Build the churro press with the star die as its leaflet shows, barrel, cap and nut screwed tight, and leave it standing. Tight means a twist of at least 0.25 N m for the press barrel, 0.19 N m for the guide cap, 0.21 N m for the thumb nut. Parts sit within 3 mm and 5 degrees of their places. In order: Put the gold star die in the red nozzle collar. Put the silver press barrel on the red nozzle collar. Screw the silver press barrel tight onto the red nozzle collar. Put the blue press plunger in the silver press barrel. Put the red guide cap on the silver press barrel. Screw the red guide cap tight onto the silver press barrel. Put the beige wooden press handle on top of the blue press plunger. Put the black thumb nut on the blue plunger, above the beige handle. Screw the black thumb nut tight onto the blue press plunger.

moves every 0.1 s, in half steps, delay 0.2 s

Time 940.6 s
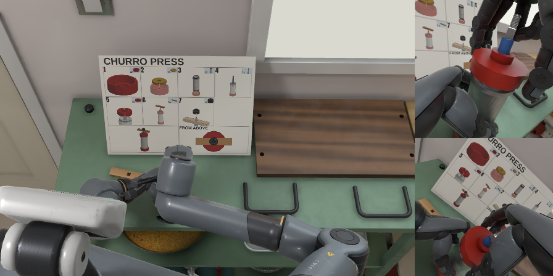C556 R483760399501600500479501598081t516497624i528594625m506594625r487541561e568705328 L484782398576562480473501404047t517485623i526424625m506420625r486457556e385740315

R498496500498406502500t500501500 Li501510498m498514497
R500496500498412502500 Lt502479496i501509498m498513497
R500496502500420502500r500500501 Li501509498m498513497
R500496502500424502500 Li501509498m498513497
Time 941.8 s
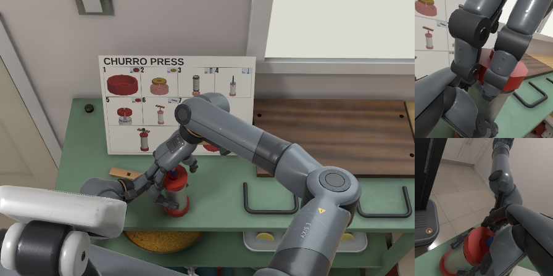C556 R483760398501600500420500439080t517498624i528595625m506595625r487540567e549687351 L484782398576562480474501404047t516486623i526425624m506420625r486457556e385740315

R498498500500446500500 Lt502478496i501509498m498513497
R498498500500474500500 Li501509498m498513497
Li501508499m498513498
Li501509498m498513497
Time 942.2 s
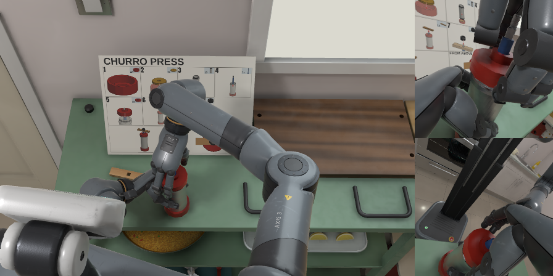C556 R482760398500600500460500409080t517498624i528595625m506595625r487540567e538686355 L484782398576561480474501404047t516486623i526425624m506420625r486457556e385740315

R500500500 Lt502477496i501509498m498513497
Rt500504500i500496500m500495500 Li501509498m498513497
Rt500510500i499490500m500490500 Li501510499m498514497
R498500500502502500500t500502500i500499500m500499500 Lt502476496i501510499m498514497
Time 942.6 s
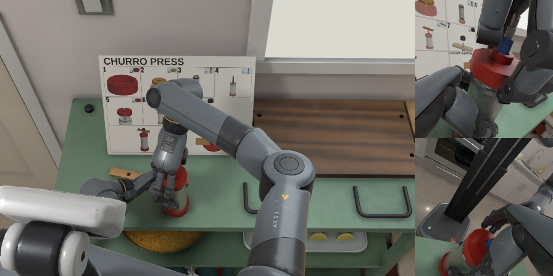C556 R482760398500600499460500408079t517499624i528594625m506594625r487540567e538686355 L484782398576562480473501404047t516486623i526425624m506420625r486457556e385740315

R498500500502506500500t500509500i500496500m500496500r500500498 Li501510499m498514497
R500500500500514500500t501516500i500493500m500493499r500500497 Li501510498m498514497
R500500500500526500500t501523499i499488500m500488499 Lt502477496i501509498m498513497
R500500500500546500500r500500497 Lt502478496i501509498m498513497
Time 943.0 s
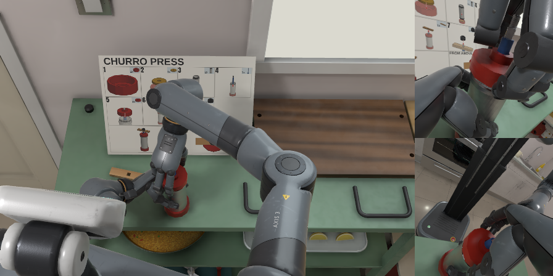C556 R482760398500600500455500411065t516507624i527588625m506588625r487540565e539686355 L484782398576562480473501404047t516486624i526425625m506420625r486457556e385740315

R500500500500572500500t502521498i499490500m500488499r500500497e567498473 Li501508499m498513497
R502500500500592500500 Lt503477496i501509499m498513497
R502500502500600502500r500500497e588488455 Lt503476496i501509499m498513497
R502500502502598502500i499489500 Li501509499m498513497
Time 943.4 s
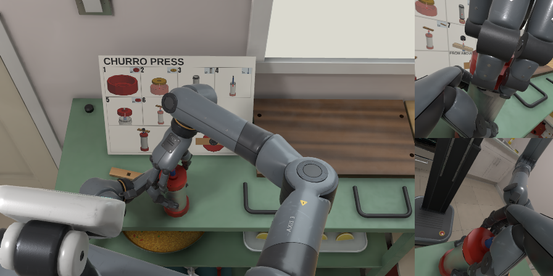C556 R482760398501600500418501443062t516509624i527587625m506588624r487540562e552687349 L484782398576562480473501404047t516486623i526425624m506420625r486457556e385740315

R502502502502592500500 Lt502477496i501509498m498513497
R502502502502588500500t501520498r500501497 Lt502478496i501509498m498513497
R503502504502582500500 Li501509498m498513497
R502502502502576500500e531506469 Li501510498m498514497
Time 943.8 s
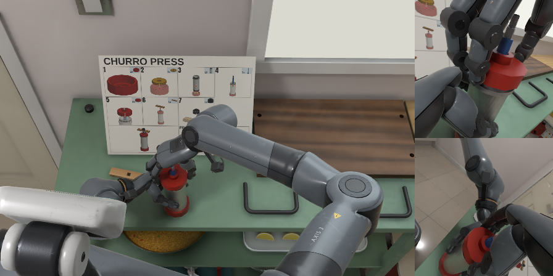C556 R482760398500600500401500510062t517509624i527587625m506588625r487541559e566682341 L484782398576562480473501404047t517485624i526424624m506420625r486457556e385740316

R502502500500574500500e526544461 Lt502477496i501511499m498515497
R502504500500576500500r500502499 Lt502476495i501511498m498515496
R504504501502582498500 Li501511498m498515496
R504502501502590498500 Lt502477496i501511498m498515497
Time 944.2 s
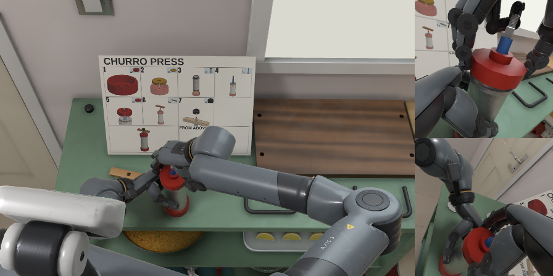C556 R482760398499600499422500562062t517509624i527587625m506588625r487542557e572688333 L484782398576562480473501404046t517485623i526424625m506420625r486457556e385740316

R504504501502598498500 Li501510498m498515497
R502504502502600498500 Lt502478496i501510498m498514497
R502504502501600496500 Li501510498m498514497
R504504501499602496500e425558522 Li501510498m498514496
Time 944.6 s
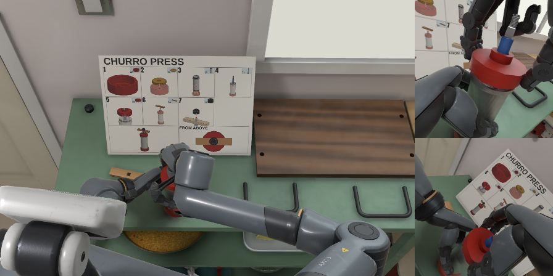C556 R482760398498600500481500598062t517509624i527587625m506587625r486543556e566706328 L485782398576562480473501404047t517485623i526424624m506420625r486457556e385740316

R504504501499600496500e420538533 Li501510499m498514497
R504502499499582496500 Lt501478496i501510499m498514497
R502502500499560496500e442522518 Li501511498m498514497
R502502500500534498500 Li501510498m498514497
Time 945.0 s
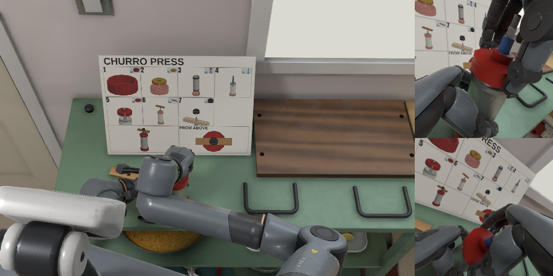C556 R482760398499600500549500587062t517508624i527586625m506587625r486543556e551716333 L485782398576561479473501404047t517485623i526424625m506420625r486457556e385740316

R504502499500514498500 Lt501479496i501510498m498514497
R504502499 Li501510498m498514497
Li501510498m498514497
R500500500500500500500 Li501510498m498514497
